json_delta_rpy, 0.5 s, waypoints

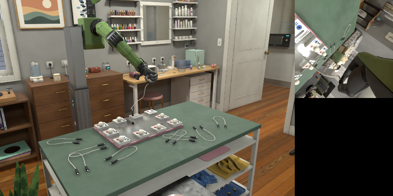R 194 -677 1077, -63 -77 -10, 76 -58 -28, 1, tips 16 35 124, 16 58 125, 6 44 66, -10 42 59. Base. Camera -532 -1949 1415, 46 84 -29, 87 -49 -2

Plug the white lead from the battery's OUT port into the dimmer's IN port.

{"arm": {"position": {"x": 13.6, "y": 3.8, "z": -70.0}, "rotation": {"roll": 14.0, "pitch": -16.8, "yaw": 3.3}, "grip": 0.00, "thumb": {"thumb_x": 0.1, "thumb_y": 8.4, "thumb_z": -2.2}, "index": {"index_x": 1.0, "index_y": -9.3, "index_z": -2.8}, "middle": {"middle_x": 0.0, "middle_y": 1.2, "middle_z": -2.2}, "ring": {"ring_x": 0.0, "ring_y": 1.3, "ring_z": -2.2}}, "base": {"forward": -0.2, "left": 0.0, "turn_left": 0.0}}
